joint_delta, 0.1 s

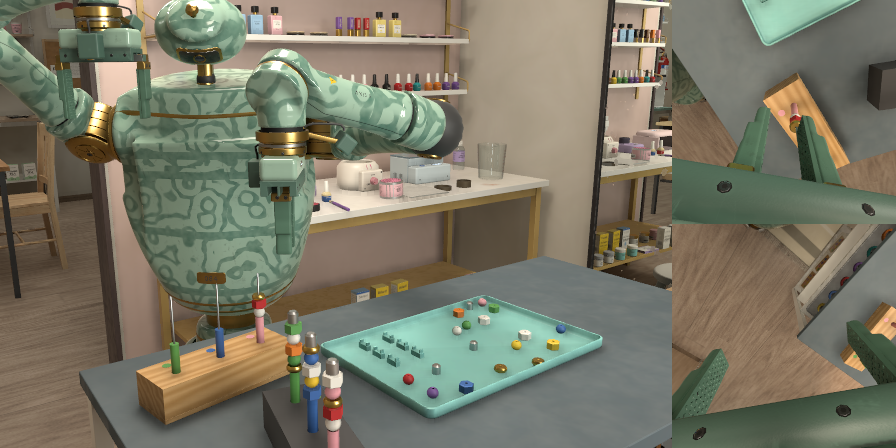R joints 145 24 -91 98 -93 125 -147, 403 -75 354, 0 0 -100, 0 100 0, 110. L joints 108 42 -79 95 143 -132 14, 538 223 184, 0 0 -100, 100 5 0, 26. Torso joints 229. Base. Camera 1378 374 410, -97 -9 -23, -9 100 -1

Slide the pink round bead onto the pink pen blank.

R500500500500500500500500 L519569472562511521581500 B500500500
